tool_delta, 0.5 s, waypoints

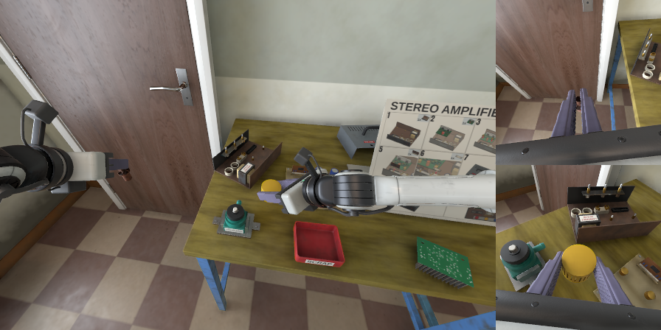R 66 442 365, -45 69 57, 78 0 62, 55. L -317 328 354, -2 66 75, 100 0 3, 9. Base. Head -11 43. Camera 1317, 0 68 73, 100 0 0

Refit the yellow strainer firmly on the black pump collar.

R539422474507500493490 L500500500500500500491 B500500500
